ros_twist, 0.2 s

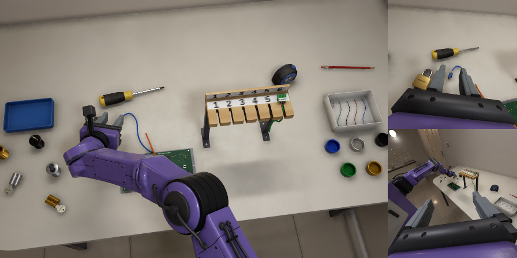R 425 13 433, -12 94 -31, 99 11 -4, 94. L 358 840 74, 73 29 -62, 37 -93 0, 35. Camera 107 440 989, 35 19 -92, 52 -86 2

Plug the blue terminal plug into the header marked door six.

right_twist: {linear: {x: 0.000, y: 0.000, z: 0.000}, angular: {x: 0.00, y: 0.00, z: 0.00}}
right_gripper: {position: 0.094}
left_twist: {linear: {x: 0.017, y: 0.003, z: -0.051}, angular: {x: 0.01, y: 0.00, z: -0.10}}
left_gripper: {position: 0.031}
